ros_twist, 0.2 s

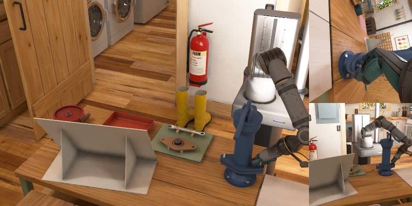R 504 90 76, -28 -35 -89, 59 -80 12, 3, tips 13 27 90, 15 49 90, 6 36 56. Base. Camera 1649 198 1035, -77 -36 -53, -41 91 -2

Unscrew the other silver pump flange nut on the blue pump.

twist: {linear: {x: 0.007, y: -0.001, z: -0.001}, angular: {x: 0.17, y: 0.04, z: 1.71}}
gripper: {position: 0.000}
thumb: {thumb_x: 0.000, thumb_y: 0.000, thumb_z: 0.000}
index: {index_x: 0.000, index_y: 0.000, index_z: 0.000}
middle: {middle_x: 0.000, middle_y: 0.000, middle_z: 0.000}
cmd_vel: {linear: {x: 0.000, y: 0.000}, angular: {z: 0.00}}
